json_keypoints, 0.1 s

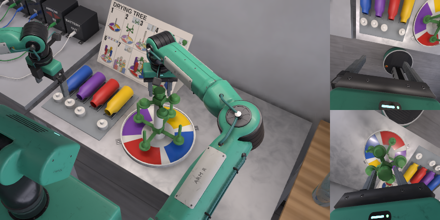R 620 48 264, -1 -1 -100, -58 81 0, 51. L 423 357 284, 1 -1 -100, 2 -100 1, 110. Base. Camera -48 -359 1141, 54 31 -78, 54 -84 4
{"right": {"points": [621.1, 48.9, 384.4, 640.7, 18.8, 264.5, 599.2, 76.5, 264.3]}, "left": {"points": [421.4, 358.2, 403.6, 424.5, 291.8, 284.5, 421.3, 421.7, 282.8]}, "base": [0.0, 0.0, 0.000]}

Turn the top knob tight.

{"right": {"points": [621.7, 50.8, 384.4, 651.6, 32.1, 264.3, 588.7, 65.3, 264.6]}, "left": {"points": [421.5, 358.3, 403.6, 424.5, 291.9, 284.4, 421.4, 421.8, 282.7]}, "base": [0.0, 0.1, 0.000]}
